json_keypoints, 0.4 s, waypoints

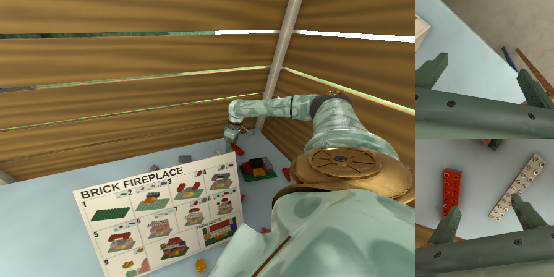R 409 -529 823, 0 1 -100, -17 99 1, 80. L 351 290 1010, 0 0 -100, 0 100 0, 110. Base. Head -48 40. Camera 155 -64 1308, 51 -57 -64, -74 -67 0
{"right": {"points": [409.0, -530.0, 943.4, 417.5, -578.4, 823.1, 400.9, -480.1, 823.8]}, "left": {"points": [350.2, 289.6, 1129.8, 350.5, 355.0, 1010.0, 351.1, 225.0, 1009.6]}, "base": [0.0, 0.0, 0.000], "head": [-0.839, 0.699]}

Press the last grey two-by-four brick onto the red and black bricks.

{"right": {"points": [501.8, -449.7, 943.3, 487.2, -496.2, 822.9, 519.0, -401.8, 823.8]}, "left": {"points": [350.4, 290.0, 1129.5, 350.6, 355.4, 1009.7, 351.2, 225.4, 1009.3]}}
